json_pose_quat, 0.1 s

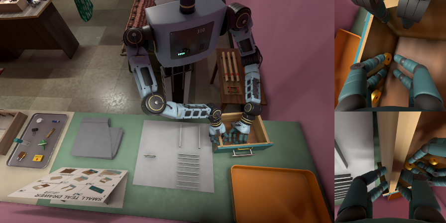R 479 62 93, 49 15 -86, 20 94 27, 8, tips 18 -13 130, 19 11 130, -19 13 130, -19 -11 130. L 507 151 59, 47 -50 -73, -86 -7 -51, 17, tips 19 15 131, 19 -18 131, -19 -15 131, -19 15 131. Base. Camera 652 -253 947, -47 9 -88, 30 95 -6
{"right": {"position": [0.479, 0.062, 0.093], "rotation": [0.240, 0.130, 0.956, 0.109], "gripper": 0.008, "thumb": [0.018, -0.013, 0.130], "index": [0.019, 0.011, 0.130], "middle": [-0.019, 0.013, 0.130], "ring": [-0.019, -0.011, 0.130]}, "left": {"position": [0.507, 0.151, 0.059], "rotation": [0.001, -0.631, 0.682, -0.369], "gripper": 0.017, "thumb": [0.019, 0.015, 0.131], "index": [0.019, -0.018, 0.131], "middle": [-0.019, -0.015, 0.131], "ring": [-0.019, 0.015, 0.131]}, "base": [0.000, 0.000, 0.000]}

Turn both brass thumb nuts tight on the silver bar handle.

{"right": {"position": [0.480, 0.068, 0.091], "rotation": [0.236, 0.125, 0.956, 0.117], "gripper": 0.000, "thumb": [0.019, 0.012, 0.116], "index": [0.019, -0.024, 0.105], "middle": [-0.019, -0.021, 0.107], "ring": [-0.019, 0.025, 0.106]}, "left": {"position": [0.503, 0.142, 0.039], "rotation": [-0.009, -0.632, 0.693, -0.348], "gripper": 0.002, "thumb": [0.019, 0.014, 0.131], "index": [0.019, 0.011, 0.121]}}
